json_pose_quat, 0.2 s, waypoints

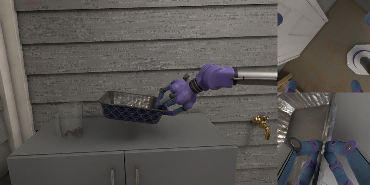R 629 -422 130, 82 9 -56, -57 16 -81, 12, tips 0 -17 179, 13 1 179, 0 14 179, -15 -1 180. L 350 371 440, 38 14 -91, 56 -82 11, 195, tips 0 110 179, 110 0 179, 0 -110 179, -110 0 179. Camera 162 272 385, 63 -74 -22, -77 -64 -3
{"right": {"position": [0.629, -0.422, 0.130], "rotation": [0.383, -0.587, 0.659, -0.271], "gripper": 0.012, "thumb": [0.000, -0.017, 0.179], "index": [0.013, 0.001, 0.179], "middle": [0.000, 0.014, 0.179], "ring": [-0.015, -0.001, 0.180]}, "left": {"position": [0.350, 0.371, 0.440], "rotation": [0.007, -0.930, -0.302, -0.209], "gripper": 0.195, "thumb": [0.000, 0.110, 0.179], "index": [0.110, 0.000, 0.179], "middle": [0.000, -0.110, 0.179], "ring": [-0.110, 0.000, 0.179]}}

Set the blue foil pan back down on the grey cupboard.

{"right": {"position": [0.607, -0.459, 0.102], "rotation": [0.329, -0.572, 0.683, -0.314], "gripper": 0.010, "thumb": [0.000, -0.016, 0.178], "index": [0.012, 0.000, 0.178], "middle": [0.000, 0.013, 0.178], "ring": [-0.013, 0.000, 0.178]}, "left": {"rotation": [0.008, -0.930, -0.302, -0.209]}}
